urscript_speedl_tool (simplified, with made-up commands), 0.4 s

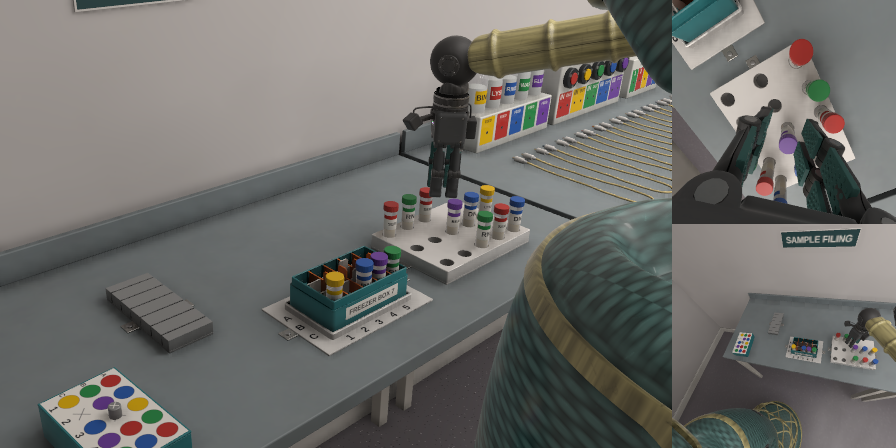R 215 531 1260, -1 100 -1, 4 1 100, 38. Base. Camera 669, 1 44 90, 100 -3 0

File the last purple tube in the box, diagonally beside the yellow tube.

speedl(in_tool([-0.019, 0.029, 0.027, 0.00, 0.00, 0.00]), a=5)
rq_move(168)
set_base([0.000, 0.000, 0.000])
